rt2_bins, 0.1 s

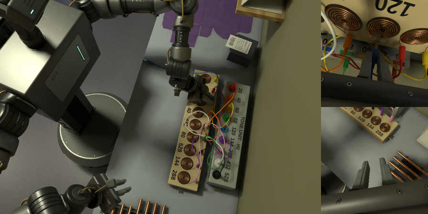R 491 -282 217, 41 47 -78, 86 -48 16, 23. L 652 212 81, 73 13 -67, -17 99 0, 13. Base. Camera 628 -289 1138, -15 33 -93, 91 41 0

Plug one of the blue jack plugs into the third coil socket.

0 128 128 128 128 128 128 203 128 128 124 128 128 128 254 128 128 128
